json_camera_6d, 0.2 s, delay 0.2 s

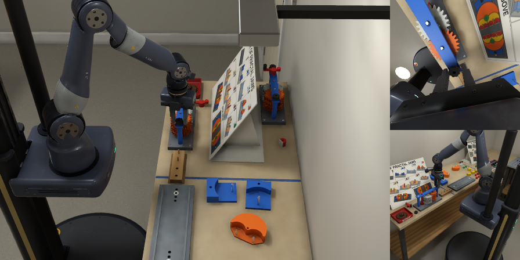R -54 -35 1687, 3 75 66, 97 14 -19, 32. Base. Camera 2022, -2 -75 -67
{"arm": {"position": [-0.054, -0.035, 1.687], "rotation": [0.233, -0.650, 0.723, 0.972, 0.136, -0.191], "gripper": 0.032}, "base": [0.000, 0.000, 0.000]}

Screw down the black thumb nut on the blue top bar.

{"arm": {"position": [-0.053, -0.035, 1.687], "rotation": [-0.667, -0.482, 0.568, 0.745, -0.458, 0.486], "gripper": 0.032}, "base": [0.000, 0.000, 0.000]}
